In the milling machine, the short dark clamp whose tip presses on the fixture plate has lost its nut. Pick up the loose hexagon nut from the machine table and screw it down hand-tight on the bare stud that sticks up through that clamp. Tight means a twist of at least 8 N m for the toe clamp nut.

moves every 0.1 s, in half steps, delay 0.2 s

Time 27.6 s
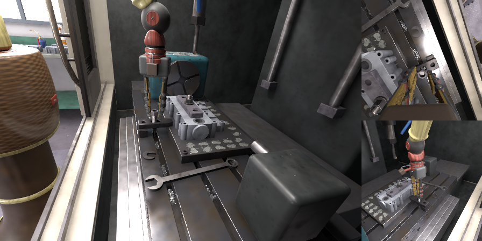C528 R482564391500600500400500500033e414416396

R498500501498384501500
R498502501500384500500
R498502501500384500500
R497500499500384500500
R498500501500384500500
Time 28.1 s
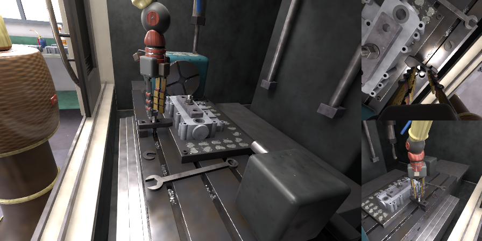C528 R482564391500600500454500411033e414416396

R498500501500384500500
R497502502498384501500
R497500502497384499500
R497500502500384500500
R498500501500384500500
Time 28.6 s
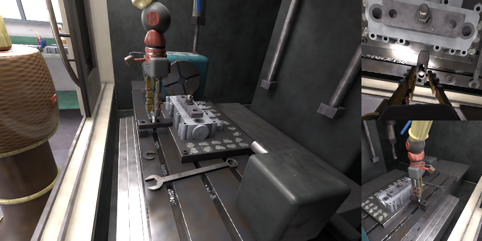C528 R482564391500600500557500418033e414416396

R498502501500384500500
R498500501500384500500
R498500501500384500500
R498500501499384498484
R496502500499384498500
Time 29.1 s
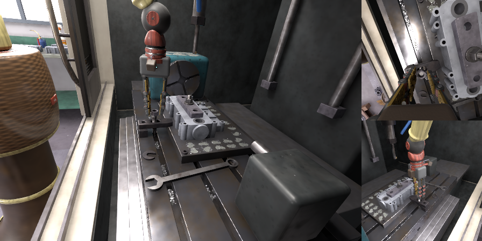C528 R482564391500600500597500524033e414416396

R497500502500392500500
R498500501500432500500
R498500501500476500500
R497502502500496500500
hold
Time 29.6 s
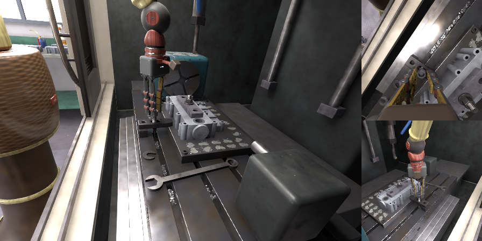C528 R482564391500600501556500583026e414416396

hold
hold
R497500502500548500500
R498500501500598500500
R498500501500616500500
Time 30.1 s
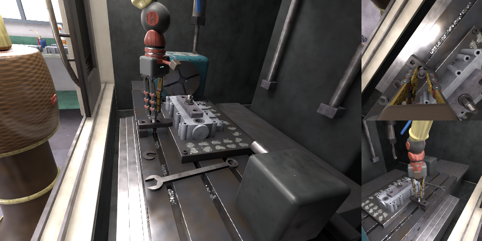C528 R482564390500600500566500575023e414416396

R498500501500616500500
R499500503500616500500
R499500503500616500500
R499500503502618499500
R499500503502618499500
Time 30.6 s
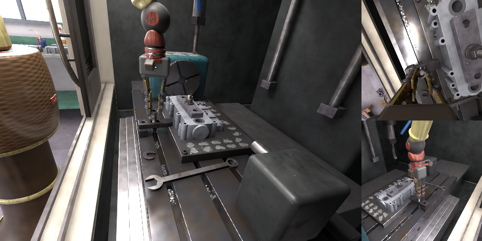C528 R481564390500600500599500487023e414416396

R499500503500616500500
R499500503499616498500
R501500502501616497500
R501500502501616497500
R501500502501618497500
